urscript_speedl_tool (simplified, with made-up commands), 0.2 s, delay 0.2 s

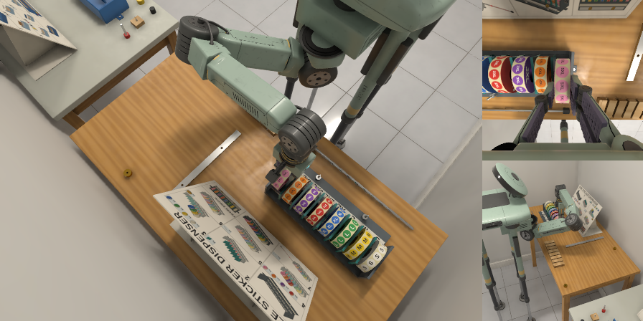R 102 758 241, 1 100 1, -72 0 70, 25. Base. Camera 904, -3 94 34, 100 3 0

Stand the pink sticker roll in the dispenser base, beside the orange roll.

speedl(in_tool([0.002, 0.002, 0.045, 0.00, 0.00, 0.00]), a=5)
rq_move(253)
set_base([0.000, 0.000, 0.00])
